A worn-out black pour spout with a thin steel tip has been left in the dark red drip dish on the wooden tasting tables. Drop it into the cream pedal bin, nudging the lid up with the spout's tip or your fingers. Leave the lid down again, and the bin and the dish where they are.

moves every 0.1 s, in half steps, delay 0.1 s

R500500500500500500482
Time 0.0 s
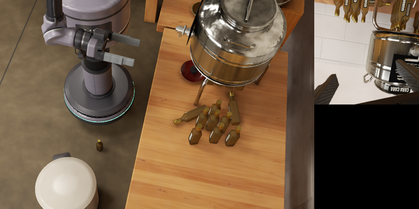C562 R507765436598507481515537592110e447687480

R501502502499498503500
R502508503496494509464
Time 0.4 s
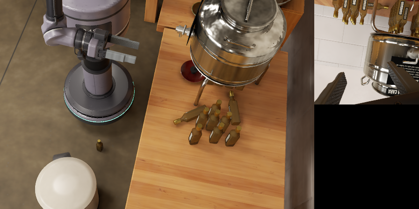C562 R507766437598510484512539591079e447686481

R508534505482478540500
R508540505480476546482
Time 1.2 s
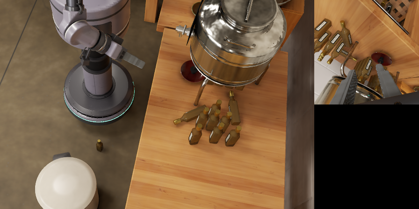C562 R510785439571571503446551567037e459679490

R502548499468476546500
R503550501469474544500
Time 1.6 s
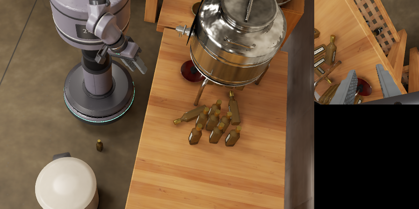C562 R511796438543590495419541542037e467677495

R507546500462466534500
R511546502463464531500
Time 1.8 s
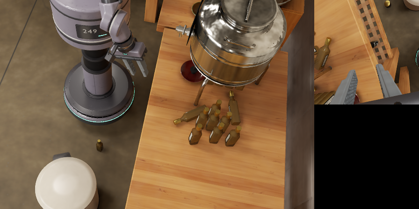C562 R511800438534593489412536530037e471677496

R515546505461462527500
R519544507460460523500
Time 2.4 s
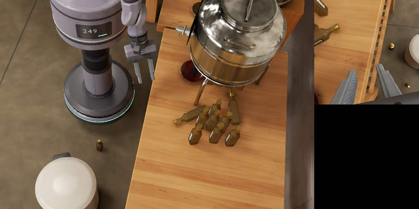C562 R519815440523588459405511470037e485681495

R545528530469448496500
R551522536472448489500
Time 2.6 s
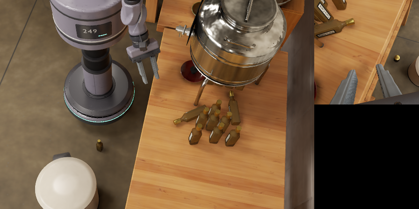C562 R524818443531583453413506451037e489684493

R558514543475448483500
R563508550476450477500
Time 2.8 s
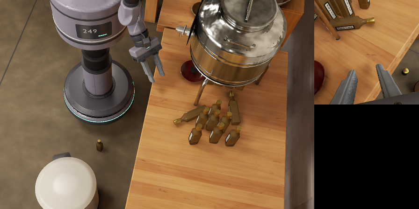C562 R529819446541578452421504438037e493688489

R568500554478450473500
R570492558481450470500
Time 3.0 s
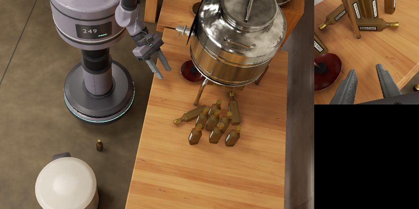C562 R538820453559567456439502421037e496693485

R564486556482454469500
R557484552485460469500
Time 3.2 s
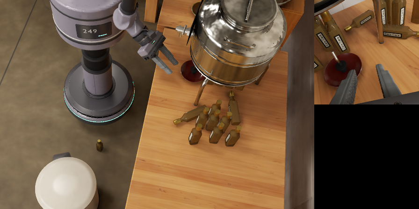C562 R546819459574557463454502411037e498699481

R543486541488470474500
R526490526491482482500
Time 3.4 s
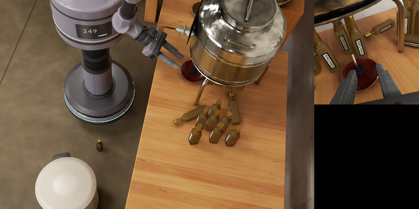C562 R553817464583547471467501406037e500704478

R512496511495490489500
R502500503
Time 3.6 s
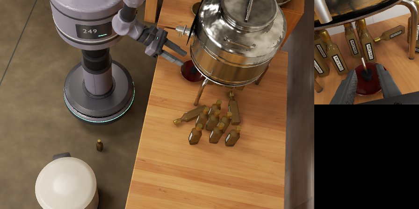C562 R555815467587542475472500404037e502707476

hold
hold
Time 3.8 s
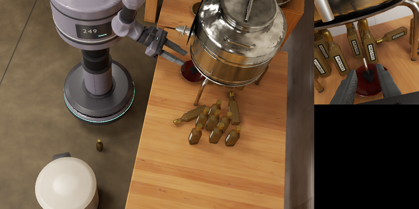C562 R555815467588540476473500404037e502709475

hold
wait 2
R501500497
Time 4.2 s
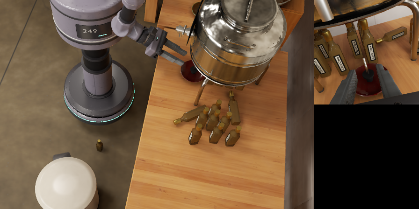C562 R555815467588540476473500404037e501709475

hold
hold
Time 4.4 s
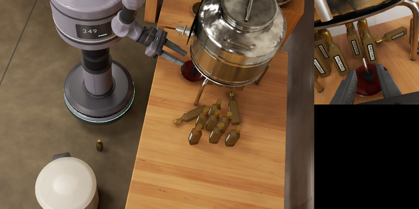C562 R555815467588540476473500404037e501709474

R502502499
R509504499
R517506496
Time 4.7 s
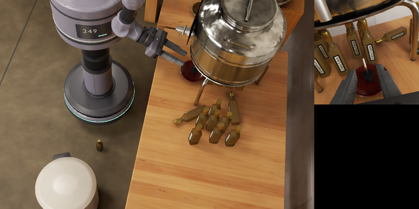C562 R555816466588540476473500404037e501709474

R532514494
R545520493
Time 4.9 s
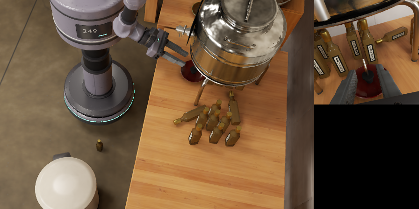C562 R557816466588540475473500404037e503710475

R551520491500498500500
R548518491500498500463
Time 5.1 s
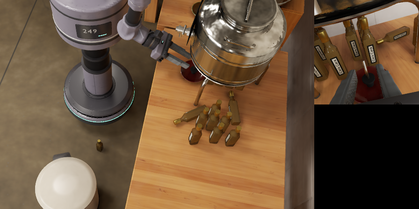C562 R562818465588540476473500404037e506712476

R536514494
R522510498
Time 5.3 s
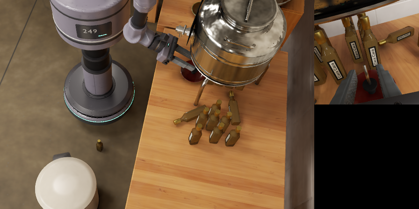C562 R566820464589540477474500403037e509714478

R509504499
hold
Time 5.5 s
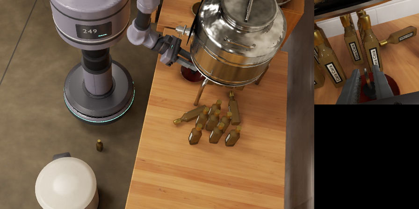C562 R570822464589540477474500403013e511715479

R500500500
hold
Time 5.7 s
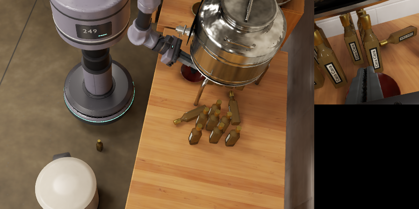C562 R571822464589540477474500403004e511715479

hold
hold
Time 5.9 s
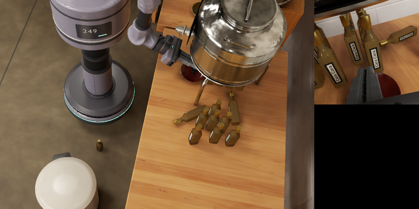C562 R571822464588540476474500403003e511715479

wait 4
R494492502
R486484504
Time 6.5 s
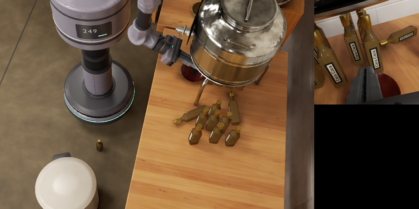C562 R571822464588540476474500403003e511715479

R469478508
R455474512
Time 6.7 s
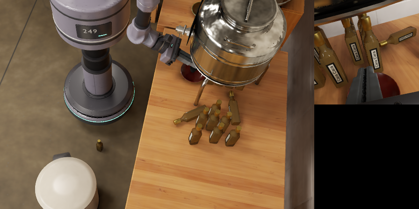C562 R569820464588540476474500403003e510713479

R440474517
R431476518
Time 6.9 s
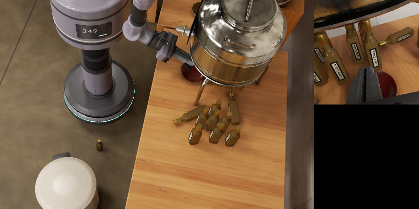C562 R564817465588541476474500403003e507710478

R432478517500500500500
R443480515
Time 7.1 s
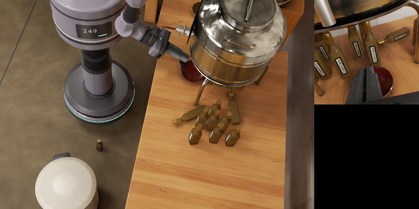C562 R556815468588541476474500403003e502708476

R460486511
R475494506
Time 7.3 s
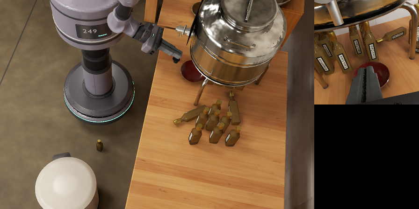C562 R550812469588541476474500404003e497706474

R489498502
hold
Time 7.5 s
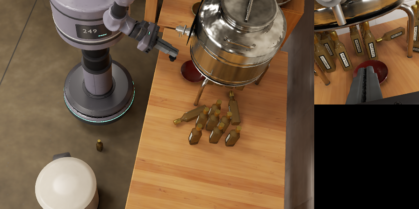C562 R547811470588541476474500404003e495706473

hold
R486502490501502502500
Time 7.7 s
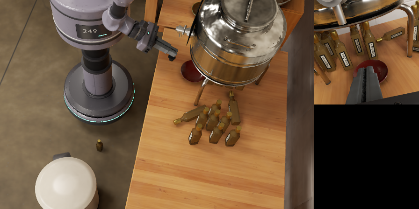C562 R547811470588541476474500403003e494705473

R470506479503504501500
R447514465506508501500
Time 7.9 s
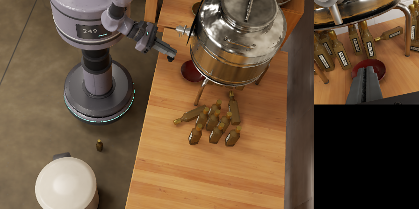C562 R545812469588541476473500404003e493705472

R424520456508514505500
R411526453509518506500
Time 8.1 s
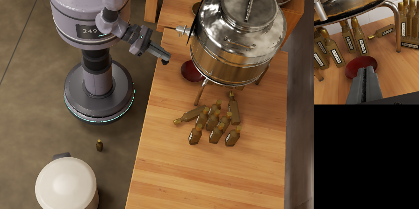C562 R538814464587542473469503405003e487707468

R404534454510518508500
R404542454510518508500
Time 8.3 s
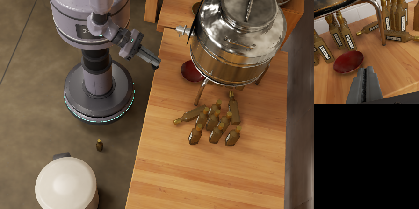C562 R527817459584545469463505407003e477708464

R405548458510520508500
R405552463510520508500
